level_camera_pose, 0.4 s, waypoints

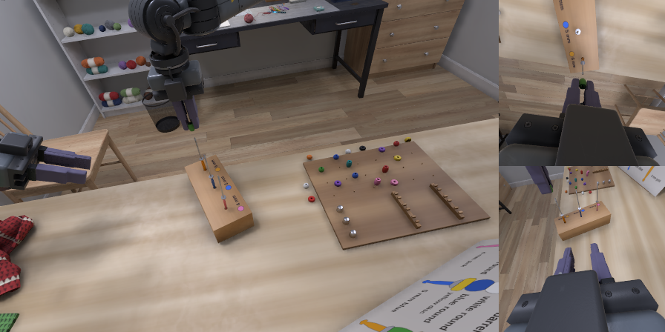R -360 321 348, 83 52 19, 22 0 -98, 30. L -163 317 470, 0 100 0, -99 0 -12, 12. Base. Camera 512, -7 70 71, 99 10 0
R410580337583552519522500402030 L459579368500600500401500488012 B500500500

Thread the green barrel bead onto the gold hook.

L459586367500600500401500488000
